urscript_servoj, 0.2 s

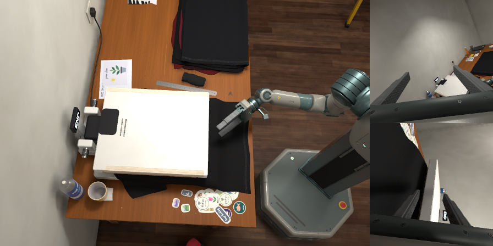R joints -28 -2 53 121 -95 46 -145, 368 -515 137, 98 -7 -18, 17 -17 97, 68. L joints 81 25 -19 114 -81 69 -13, 499 14 796, 14 -99 -7, -92 -10 -38, 128. Torso joints 783. Camera 905 -225 1516, -29 -28 -91, -74 67 3
servoj([-0.4889, -0.0408, 0.9192, 2.1180, -1.6591, 0.8054, -2.5277]) # right
rq_move(120) # right
servoj([1.4147, 0.4285, -0.3329, 1.9819, -1.4113, 1.2065, -0.2224]) # left
rq_move(0) # left
set_torso([0.783])

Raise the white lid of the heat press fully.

servoj([-0.4595, -0.0282, 0.9026, 2.0840, -1.6765, 0.7975, -2.5345]) # right
servoj([1.4147, 0.4280, -0.3333, 1.9810, -1.4116, 1.2066, -0.2230]) # left
